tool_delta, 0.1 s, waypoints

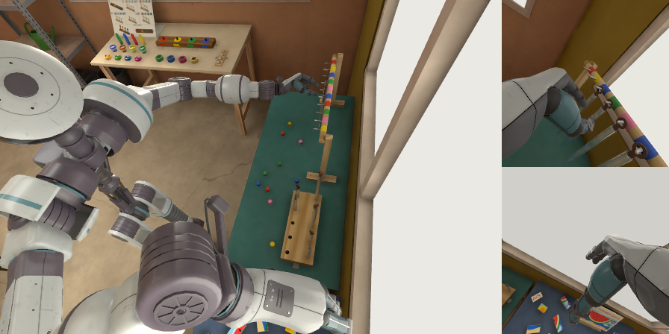R 5 508 50, 0 100 0, 97 0 -26, 119, tips 21 -14 152, 30 130 154, 6 130 155. L 204 967 1073, 88 36 -31, -35 2 -94, 17, tips 21 -32 153, 23 -84 154, 9 -54 90. Base. Camera 1253, -11 83 54, 99 13 0

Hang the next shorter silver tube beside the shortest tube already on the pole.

R499501500498500500500t500500500 L497568501503499499500t500500500i500500500m500499502 B500500500
